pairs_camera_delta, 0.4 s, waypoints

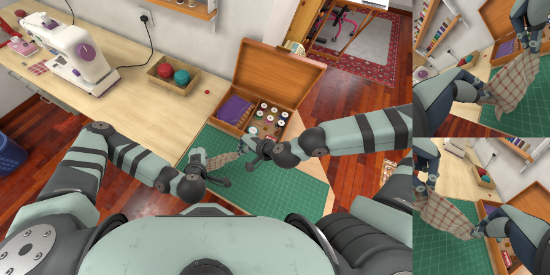R 124 50 611, -24 49 83, -27 -86 43, 0, tips 13 31 107, 14 42 105, 6 41 107, -9 36 47. L -6 80 598, 18 28 94, 16 94 -31, 0, tips 13 -32 106, 22 -40 105, 5 -40 106, -8 -36 47. Base. Head 0 62. Camera 1466, 0 -47 -88

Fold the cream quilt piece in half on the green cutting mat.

R: position x=+1 y=+11 z=+30 rotation rx=-0.2 ry=+0.9 rz=+1.1 thumb thumb_x=+1 thumb_y=+28 thumb_z=-10 index index_x=+2 index_y=-13 index_z=-5 middle middle_x=-2 middle_y=-12 middle_z=-7 ring ring_x=+0 ring_y=+0 ring_z=+0 | L: position x=-2 y=+9 z=+33 rotation rx=-0.1 ry=-0.7 rz=+0.6 thumb thumb_x=+2 thumb_y=-22 thumb_z=-9 index index_x=-6 index_y=+10 index_z=-5 middle middle_x=-1 middle_y=+11 middle_z=-6 ring ring_x=+0 ring_y=+0 ring_z=+0 | base forward=+0 left=+0 turn_left=+0.0
